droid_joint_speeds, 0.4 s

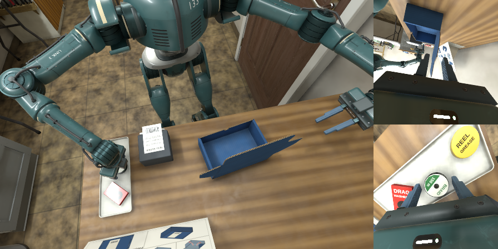R joints 93 62 -115 101 83 -80 -20, 418 -373 822, -11 -18 -98, -86 51 0, 76. L joints 81 44 -71 37 135 -99 -92, 579 313 1006, 0 -86 -51, 100 0 0, 31. Torso joints 361. Base. Camera 691 -132 1544, -44 9 -90, 32 94 -6

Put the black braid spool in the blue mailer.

[0.00, 0.00, 0.00, 0.00, 0.00, 0.00, 0.00, 0.58, 0.00, 0.00, 0.00, 0.00, 0.00, 0.00, 0.00, 0.71, 0.000, 0.000, 0.000, 0.000]
